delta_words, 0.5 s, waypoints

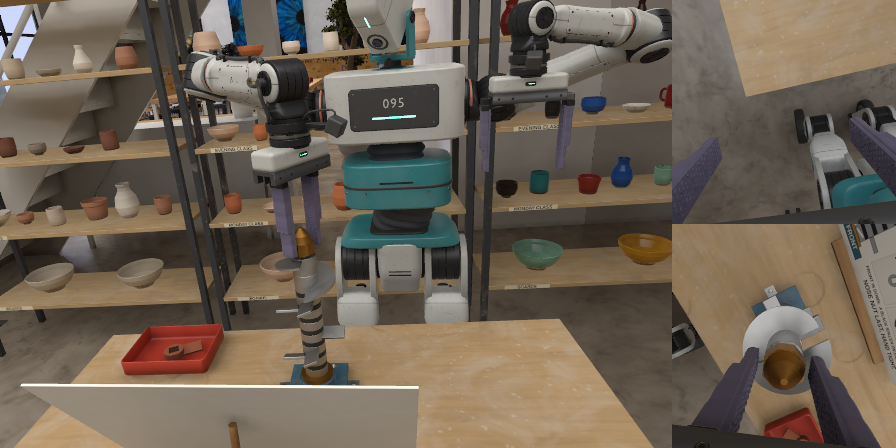R -80 288 687, 0 100 0, -62 0 -79, 50. L 348 229 865, 0 100 0, -99 0 14, 128. Base. Camera 587, -3 35 94, 100 8 0

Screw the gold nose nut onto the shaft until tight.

R down 1 near 1 ccw 18 open 1 L right 0 B500500500
